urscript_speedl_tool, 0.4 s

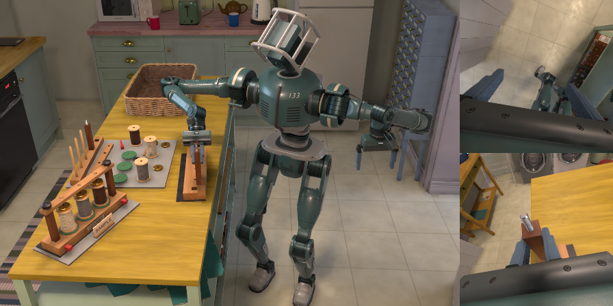R -152 1004 1606, 3 57 -82, -100 0 -3, 21. L 496 960 1476, 1 100 -1, -100 1 -2, 110. Base. Camera 1179, -1 52 86, 100 3 0

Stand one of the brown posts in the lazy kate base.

speedl(in_tool([-0.011, 0.027, 0.006, 0.00, 0.00, 0.00]), a=5) # right
rq_move(228) # right
speedl(in_tool([0.000, 0.000, 0.000, 0.00, 0.00, 0.00]), a=5) # left
rq_move(0) # left
set_base([0.000, 0.000, 0.000])
